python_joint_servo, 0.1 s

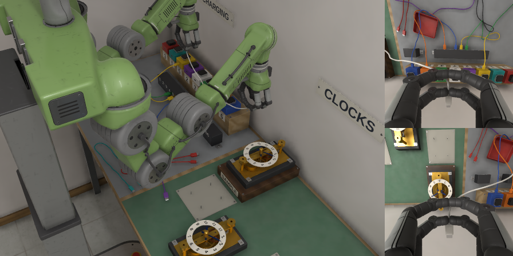R joints -16 15 83 20 104 165 30, 557 -69 1103, 0 0 -100, 0 100 0, 0, tips 18 -4 130, 18 5 131, -18 7 129, -18 -7 129. L joints 18 15 88 14 112 158 3, 548 347 1104, 0 0 -100, 1 100 0, 0, tips 19 4 131, 18 -5 131, -18 -7 130, -18 7 130. Torso joints 758. Base. Camera -125 -878 1966, 36 64 -68, 87 -50 -1
right.servo_j([-0.271, 0.266, 1.453, 0.349, 1.822, 2.882, 0.526])
right.gripper.move(0.000)
right.move_thumb(0.018, -0.004, 0.130)
right.move_index(0.018, 0.005, 0.131)
right.move_middle(-0.018, 0.007, 0.129)
right.move_ring(-0.018, -0.007, 0.129)
left.servo_j([0.316, 0.260, 1.527, 0.242, 1.949, 2.752, 0.056])
left.gripper.move(0.000)
left.move_thumb(0.019, 0.004, 0.131)
left.move_index(0.018, -0.005, 0.131)
left.move_middle(-0.018, -0.007, 0.130)
left.move_ring(-0.018, 0.007, 0.130)
torso.move(0.758)
base.move(0.000, 0.000, 0.000)

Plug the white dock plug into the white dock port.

right.servo_j([-0.273, 0.266, 1.454, 0.348, 1.821, 2.883, 0.527])
right.move_thumb(0.018, 0.019, 0.109)
right.move_index(0.018, -0.029, 0.096)
right.move_middle(-0.018, -0.025, 0.099)
right.move_ring(-0.018, 0.025, 0.099)
left.servo_j([0.319, 0.260, 1.527, 0.243, 1.950, 2.751, 0.054])
left.move_thumb(0.018, -0.020, 0.109)
left.move_index(0.018, 0.030, 0.095)
left.move_middle(-0.018, 0.025, 0.099)
left.move_ring(-0.018, -0.025, 0.099)
base.move(0.000, 0.002, 0.001)
